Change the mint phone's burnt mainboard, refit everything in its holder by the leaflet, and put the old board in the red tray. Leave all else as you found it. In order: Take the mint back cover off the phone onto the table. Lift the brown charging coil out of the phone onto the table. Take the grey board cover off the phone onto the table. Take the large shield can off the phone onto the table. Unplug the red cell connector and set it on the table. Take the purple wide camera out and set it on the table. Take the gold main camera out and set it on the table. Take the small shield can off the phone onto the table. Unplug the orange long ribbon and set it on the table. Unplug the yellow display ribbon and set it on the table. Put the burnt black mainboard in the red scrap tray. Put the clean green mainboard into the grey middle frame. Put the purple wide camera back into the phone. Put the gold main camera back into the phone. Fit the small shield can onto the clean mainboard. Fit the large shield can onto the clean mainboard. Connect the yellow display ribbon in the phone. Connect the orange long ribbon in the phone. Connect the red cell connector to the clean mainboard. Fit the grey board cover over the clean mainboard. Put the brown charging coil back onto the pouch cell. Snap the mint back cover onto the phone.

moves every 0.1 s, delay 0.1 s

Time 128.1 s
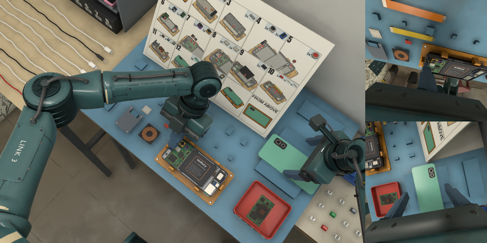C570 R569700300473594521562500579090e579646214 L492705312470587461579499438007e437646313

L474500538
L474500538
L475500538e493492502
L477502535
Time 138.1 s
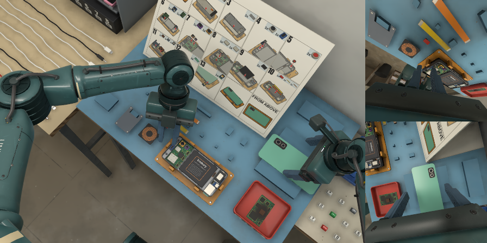C570 R569700300473594521562500579090e579646214 L490704314493589456599503490023e423646314

L497501519503480500500
L497500520503480500500
L497500520502481500500
L497500520502481500500
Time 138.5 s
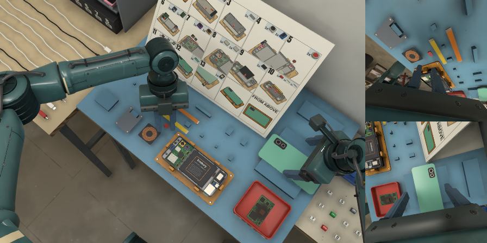C570 R569700300473594521562500579090e579646214 L489705322504591458599503516023e419645313

L498501519502481500500
L497502519503481501500
L498506517503481501500
L499510513502481500500e490499498
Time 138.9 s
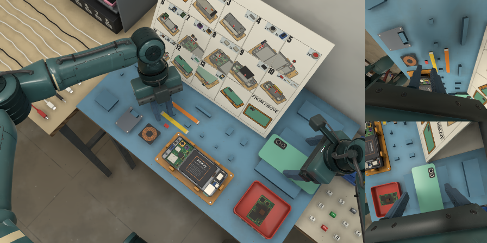C570 R569700300473594521562500579090e579646214 L488705330514592464590503543023e415645313

L500513508502481500500
L501511503503481500500
L501509501503481500500
L501506501502482500500
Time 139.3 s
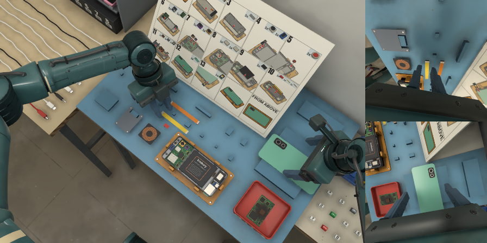C570 R569700301473594521562500579090e579646214 L488710334524593474573501569023e410645311

L500503501501488500500
hold
hold
hold
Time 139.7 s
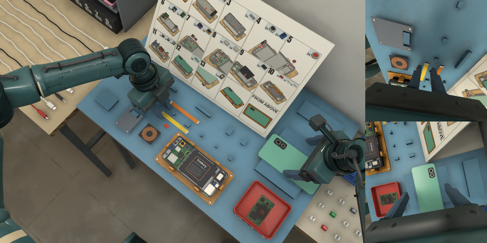C570 R569700300473594521562500578090e579646214 L488711334527594479562500578023e408646311

L500504499
L500508499
L499508499
L499506500
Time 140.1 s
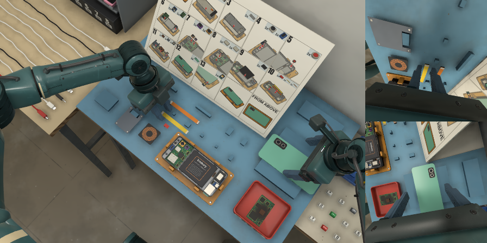C570 R569700301473594521562500579090e579646214 L488714334527594478562500578023e408646310

hold
L501501500
L501500500500500500497
hold
hold
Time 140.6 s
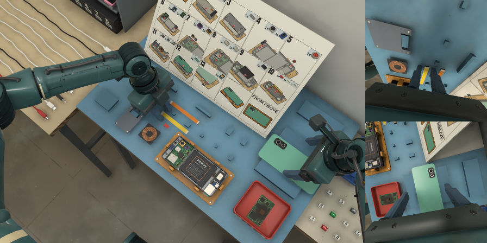C570 R569700301473594521562500579090e579646214 L488714334527594479562500578020e408647310

L500500500500500500497
hold
L500500500500500500497
hold
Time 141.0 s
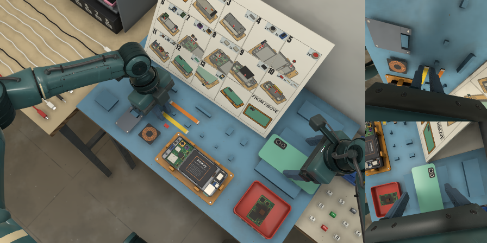C570 R569700300473594521562500579090e579646214 L488714334527594479562500578014e408647310

L500500500500500500497
hold
L500500500500500500497
hold
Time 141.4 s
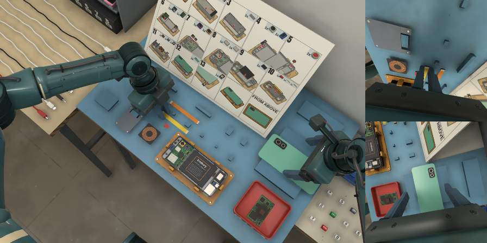C570 R569700300473594521562500579090e579646214 L488714334527594478562500578011e408647310

hold
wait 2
L500494500
L500488500
L501483499
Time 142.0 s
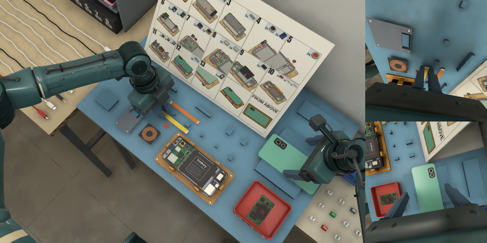C570 R569700301473594521562500579090e579646214 L488712334527594479562500578010e408646311

L502481496
L508483484
L515488472
L520494464e505498502
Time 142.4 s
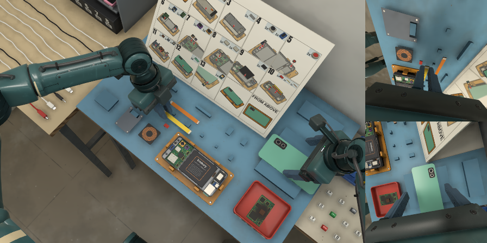C570 R569700300473594521562500579090e579646214 L491705328527594479562500578010e407644311

L522498462e509499503
L522500463
L520500464
L517500470
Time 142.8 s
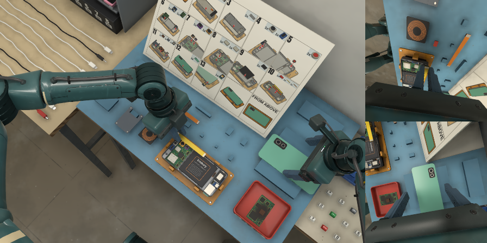C570 R569700301473594521562500579090e579646214 L501704312527594479562500578010e412645312

L514501476
L509503484
L505504491
L502503497
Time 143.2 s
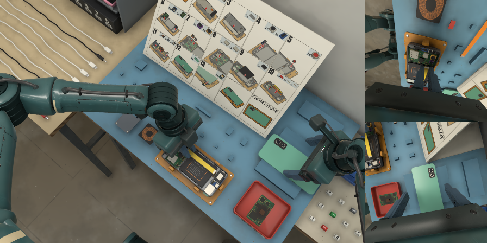C570 R569700300473594521562500579090e579646214 L505705305527594479562500578010e415646312

hold
L500500500
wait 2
L500502500
L500504500501501499500
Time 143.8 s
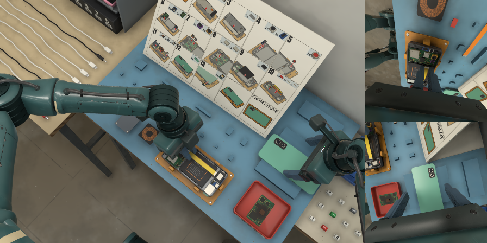C570 R569700300473594521562500579090e579646214 L505706304527594478562500578010e415647312

L500505500
L500505500
L500504500
hold
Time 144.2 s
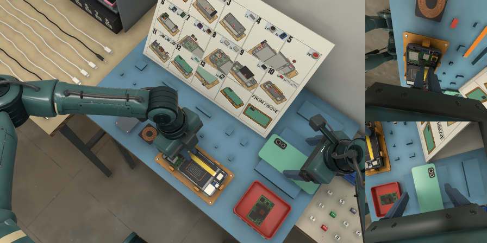C570 R569700300473594521562500579090e579646214 L505708305528594479563499578010e415647312

L500501500
hold
hold
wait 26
L500500500500500501505
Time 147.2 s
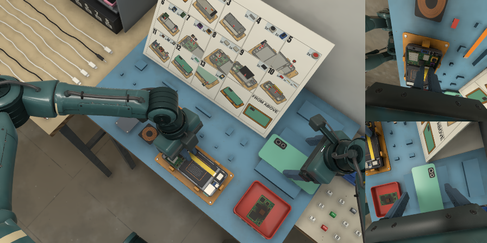C570 R569700300473594521562500579090e579646214 L505708305528594479563499578010e415648312

hold
hold
L500497500
L500492500
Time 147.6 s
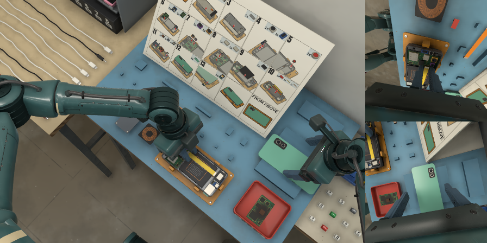C570 R569700300473594521562500579090e579646214 L505708305527594479563499578015e416647312

L508492489
L519497472
L520503471e521503502
L510505485499500500500
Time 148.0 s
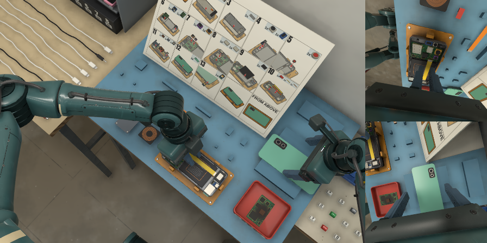C570 R569700300473594521562500579090e579646214 L510706297527594479563499578015e421648313

L502505497
L499505500
L500504500
hold
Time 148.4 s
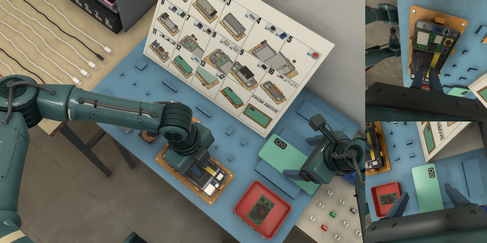C570 R569700301473594521562500579090e579646214 L512708295528594478563500578015e422648313

hold
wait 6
L500497500
L499492502
L497491510501500500500
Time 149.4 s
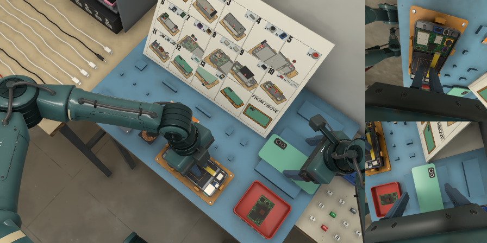C570 R569700300473594521562500578090e579647214 L512707295527594478563500578015e422648313

L493494519502500499507
L488498531
L485500540501500499500
L483500545501500498500
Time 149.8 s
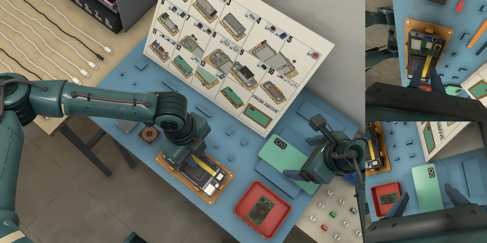C570 R569700300473594521562500579090e579646214 L508705305528594480563498578022e416646313

L483500546502499498500
L483500547
L483500546502500499500
L483500545e496495500
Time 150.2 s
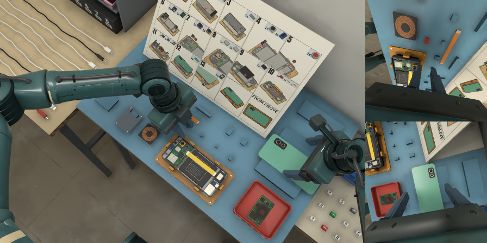C570 R569700300473594521562500579090e579646214 L500705325530594482562495578022e412645312

L484502542502500499500e500496501
L488508532502499499500
L492514521502499499500
L497515510502500499500
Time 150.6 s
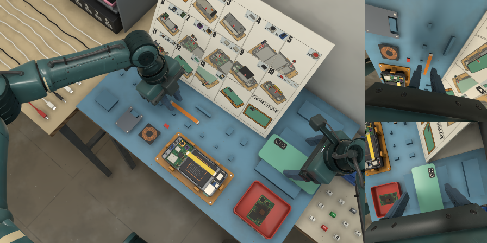C570 R569700301473594521562500578090e579646214 L494707340532593484562492578022e411645312

L500512503502500499500
hold
hold
hold
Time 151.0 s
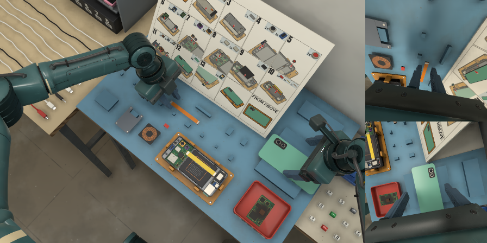C570 R569700300473594521562500578090e579646214 L493711342533593486562490578022e411646311

L500504500500500499497
L500509500
L499509501499499500497
L500506500
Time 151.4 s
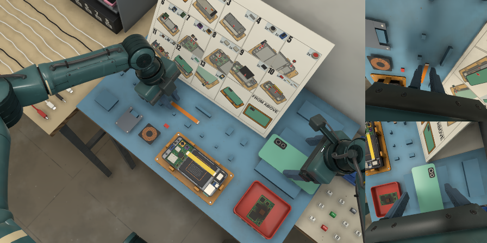C570 R569700300473594521562500579090e579646214 L493712342534593486561489578019e411647311

L500503500500500500500
hold
L500501500
L500501500500500500497
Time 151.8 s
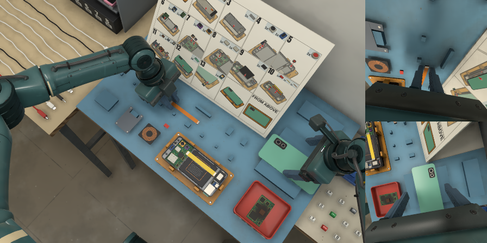C570 R569700300473594521562500579090e579646214 L493714342534593486561490578017e412648311

hold
L500501500500500500497
hold
L500501500500500500497
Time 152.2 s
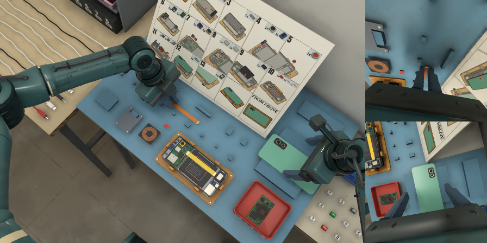C570 R569700300473594521562500579090e579646214 L493714342534593486561490578011e412648311

hold
hold
hold
L500495500
L500489500
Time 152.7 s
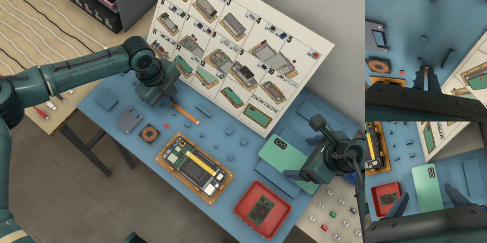C570 R569700300473594521562500579090e579646214 L493713342533593486561490578009e412647311

L501481499
L502478493
L505482477
L508489461
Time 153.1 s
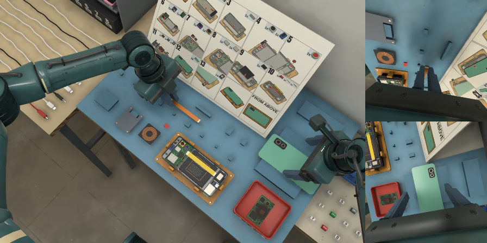C570 R569700301473594521562500579090e579646214 L494706338534593486561490578009e409645311

L510496451500501500500e492495499
L510499448e494497499
L510500449
L510500452
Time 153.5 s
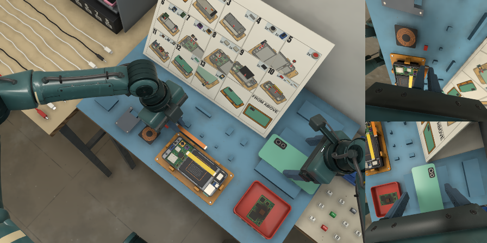C570 R569700300473594521562500579090e579646214 L499704317534593486562489578009e407644311

L509500459
L506501467
L504503479
L502504488499501500500
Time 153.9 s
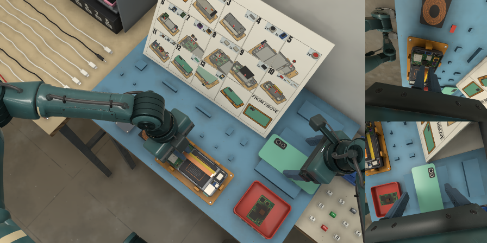C570 R569700300473594521562500579090e579646214 L502705303534593486562489578009e408646311

hold
L501501498
hold
L500500500
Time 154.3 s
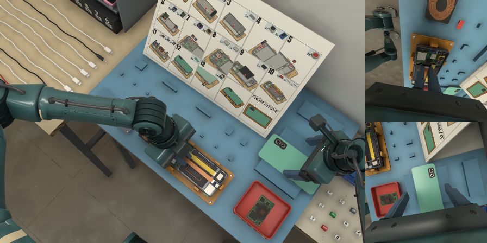C570 R569700301473594521562500579090e579646214 L502706301534593485562490578009e409646311

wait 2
L500503501
L500505501501500500500
L500506500
L500504500
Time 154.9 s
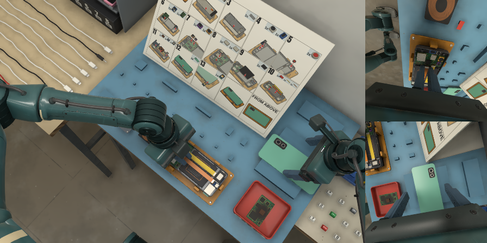C570 R569700301473594521562500579090e579646214 L502707301534593485562490578009e409647311

L500503500
L500503500
hold
hold
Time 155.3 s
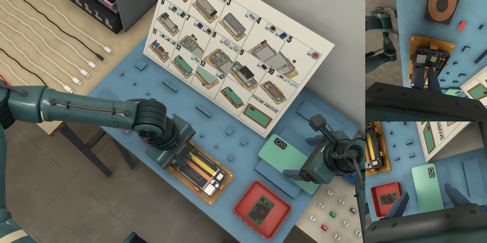C570 R569700300473594521562500579090e579646214 L502708301534593486562489577009e409647311

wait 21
L500501500500500500505
hold
hold
hold
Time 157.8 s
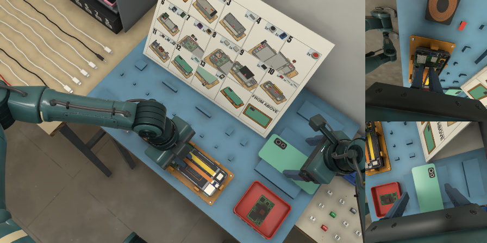C570 R569700300473594521562500579090e579646214 L502708301534593486562489577014e409647311

L500499501
L500495501
L503491499
L513494494498500502500
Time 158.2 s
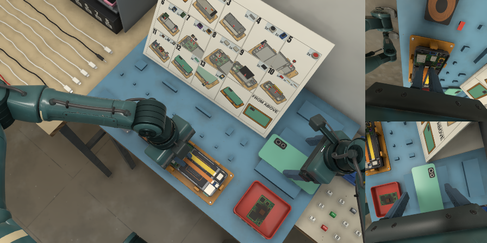C570 R569700301473594521562500579090e579646214 L503706301534593486562489577014e409647311

L522499489496500504500
L526501488495500505500e535503505
L523502489495500504500
L513503494
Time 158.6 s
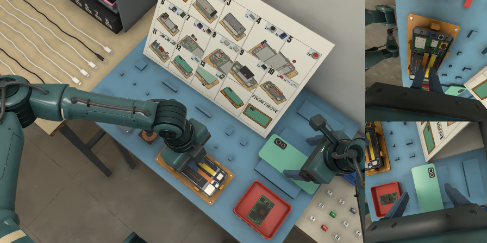C570 R569700301473594521562500578090e579646214 L512706297528594479563498578014e422648313

L504505498499500501500
L500505500
L500505500
hold
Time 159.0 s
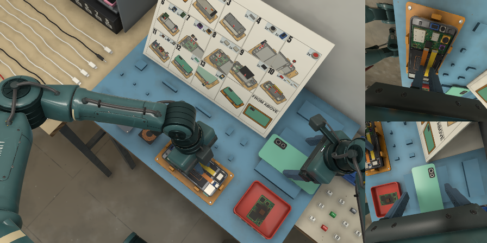C570 R569699300473594521562500579090e579646214 L513708296527594479563499578014e423649313

L500504500
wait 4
L500498500
L500493501500501500500
L498491503499508499500
L494494506498515499512
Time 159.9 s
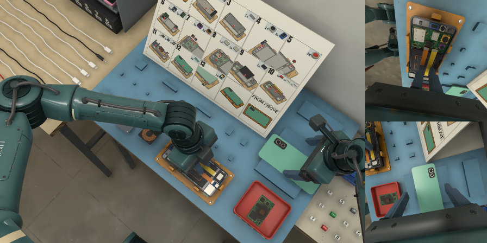C570 R569700301473594521562500579090e579646214 L513706296527594478564500577014e423648313

L490497510498519500500
L488499513498520500500
L487500515498519500500
L486500516498519500500
